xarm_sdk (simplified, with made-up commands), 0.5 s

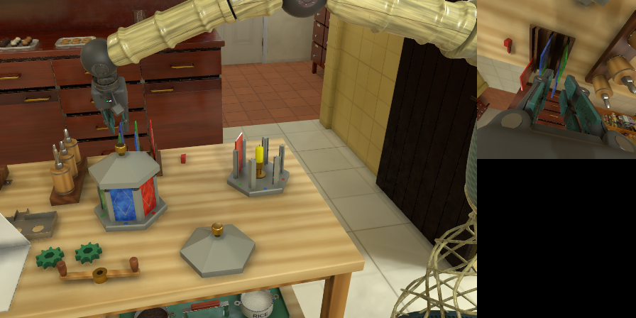R 1049 -259 171, 8 -42 -90, 98 22 -2, 24. Camera 682 757 641, 3 -87 -50, -100 -3 0
arm.set_servo_cartesian([1049.5, -259.0, 171.0, -179.0, 25.3, 103.0])
arm.set_gripper_position(182)

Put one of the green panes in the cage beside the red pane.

arm.set_servo_cartesian([1053.4, -258.5, 158.3, -179.5, 25.5, 103.9])
arm.set_gripper_position(178)
